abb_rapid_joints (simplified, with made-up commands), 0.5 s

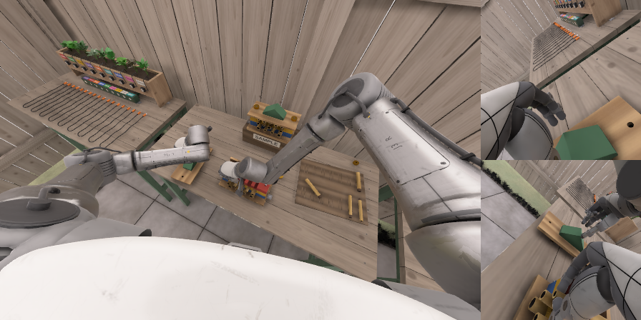R joints 88 13 -132 101 -5 -34 107, 456 128 89, 14 -5 -99, 33 94 0, 0, tips 18 39 122, 20 62 123, 7 47 74, -11 44 66. L joints 32 49 -63 104 25 -106 137, 558 372 94, 1 4 -100, -19 -98 -4, 63, tips 12 -11 134, 25 -91 135, 7 -90 136, -11 -43 71. Torso joints 905. Base. Camera 126 16 771, 54 10 -83, 19 -98 0
T_ROB_R: MoveAbsJ [87.6,12.6,-132.1,100.9,-4.6,-34.2,106.9], v10, fine, tool0;
T_ROB_R: g_MoveTo 0.0;
T_ROB_R: Set_thumb [17.7,38.6,122.0];
T_ROB_R: Set_index [19.7,61.9,123.2];
T_ROB_R: Set_middle [6.9,47.0,74.4];
T_ROB_R: Set_ring [-10.6,43.9,66.0];
T_ROB_L: MoveAbsJ [32.4,49.1,-62.8,104.0,25.1,-106.1,136.7], v10, fine, tool0;
T_ROB_L: g_MoveTo 63.1;
T_ROB_L: Set_thumb [12.1,-11.1,133.9];
T_ROB_L: Set_index [25.4,-90.6,135.2];
T_ROB_L: Set_middle [6.9,-90.2,135.5];
T_ROB_L: Set_ring [-10.6,-43.2,71.3];
Set_torso [905.0];
Set_base [0.0,0.0,0.0];

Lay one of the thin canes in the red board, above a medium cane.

T_ROB_R: MoveAbsJ [87.2,12.9,-131.4,101.8,-4.3,-34.1,106.8], v20, fine, tool0;
T_ROB_R: g_MoveTo 0.5;
T_ROB_R: Set_thumb [18.7,47.2,119.0];
T_ROB_R: Set_index [20.8,54.4,119.5];
T_ROB_R: Set_middle [6.9,46.9,70.0];
T_ROB_R: Set_ring [-10.6,45.1,60.7];
T_ROB_L: MoveAbsJ [32.4,49.2,-62.7,104.2,25.2,-106.2,136.7], v10, fine, tool0;
T_ROB_L: g_MoveTo 63.4;
T_ROB_L: Set_thumb [11.7,-10.9,133.9];
T_ROB_L: Set_middle [6.9,-90.9,135.3];
T_ROB_L: Set_ring [-10.6,-43.2,71.4];
Set_torso [903.4];
Set_base [-0.2,-0.1,0.0];
